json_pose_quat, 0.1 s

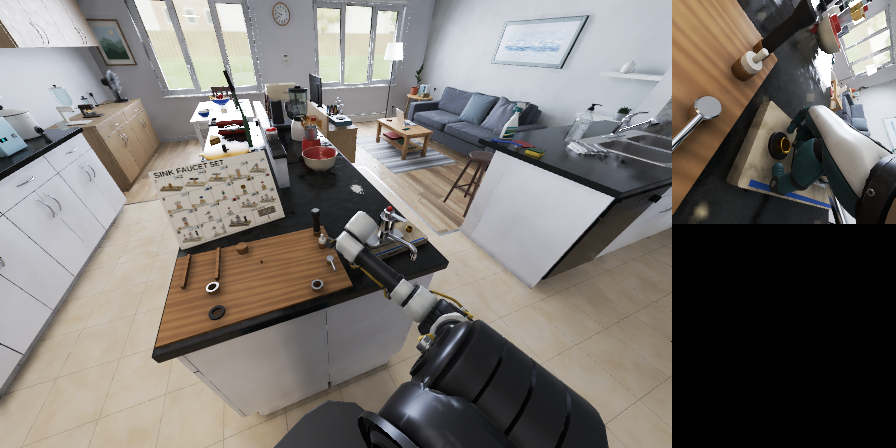R 442 -525 35, -13 -28 -95, 91 -42 0, 34, tips 15 13 110, 15 81 111, 7 44 74, -10 41 65, -22 40 59. Base. Head -42 38. Camera 57 -63 624, 58 -52 -63, -67 -74 0
{"arm": {"position": [0.442, -0.525, 0.035], "rotation": [0.082, 0.833, 0.531, -0.133], "gripper": 0.034, "thumb": [0.015, 0.013, 0.110], "index": [0.015, 0.081, 0.111], "middle": [0.007, 0.044, 0.074], "ring": [-0.010, 0.041, 0.065], "little": [-0.022, 0.040, 0.059]}, "base": [0.000, 0.000, 0.000], "head": [-0.733, 0.671]}

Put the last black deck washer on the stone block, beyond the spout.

{"arm": {"position": [0.446, -0.513, 0.058], "rotation": [0.084, 0.819, 0.553, -0.126], "gripper": 0.035, "thumb": [0.015, 0.012, 0.110], "index": [0.015, 0.081, 0.112], "ring": [-0.010, 0.040, 0.065], "little": [-0.021, 0.039, 0.060]}}
